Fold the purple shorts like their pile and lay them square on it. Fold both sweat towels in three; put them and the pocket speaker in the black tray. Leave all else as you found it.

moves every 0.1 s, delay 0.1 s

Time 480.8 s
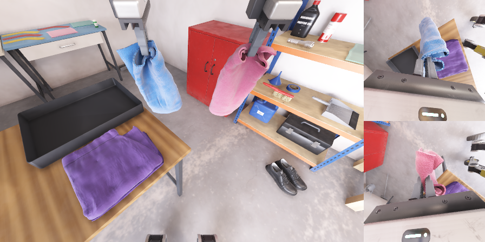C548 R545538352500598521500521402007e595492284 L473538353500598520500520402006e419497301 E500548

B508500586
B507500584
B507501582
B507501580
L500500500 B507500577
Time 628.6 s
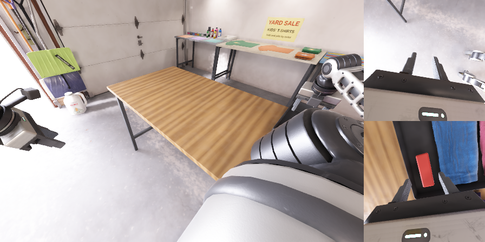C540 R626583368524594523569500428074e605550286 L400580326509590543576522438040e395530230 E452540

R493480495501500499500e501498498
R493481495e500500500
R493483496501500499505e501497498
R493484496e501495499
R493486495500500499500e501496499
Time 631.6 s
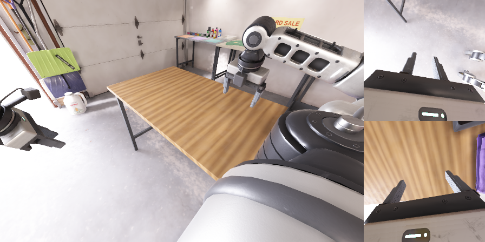C540 R548565365510597523569510429105e600531309 L400580326509590543576522438040e395530231 E452540

R457500494498499503500
R459500493498500503500
R460500493498500503503
R463500493499500503500
R466500493499500503500
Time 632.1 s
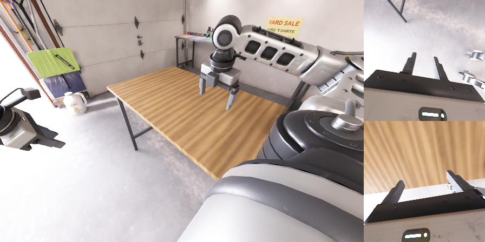C540 R526565362505598519569511429108e589530325 L400580326509590543576522438040e395530231 E452540

R469500492
R471500493498499502500
R474500494
R479500495499500502500
R488500496
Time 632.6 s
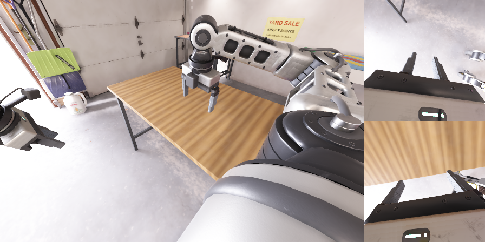C540 R511565358502598517569511429108e579530335 L400580326509590543576522438040e395530230 E452540

hold
R499500500
hold
hold
hold
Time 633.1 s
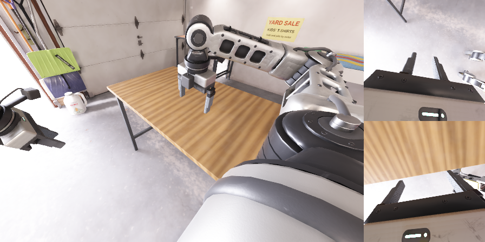C540 R508565357501599517569512429108e577530336 L400580326509590543576522438040e395530230 E452540

hold
hold
hold
hold
hold
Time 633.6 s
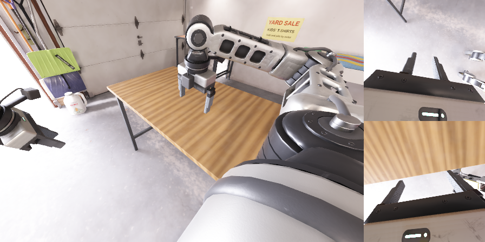C540 R508565357501599517569512429108e577530336 L400580326509590543576522438040e395530231 E452540

hold
hold
hold
hold
hold
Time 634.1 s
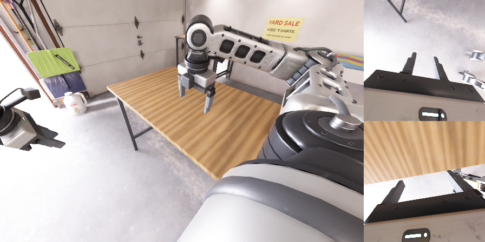C540 R508565357501599517569512429108e577530336 L400580326509590543576522438040e395530231 E452540

done
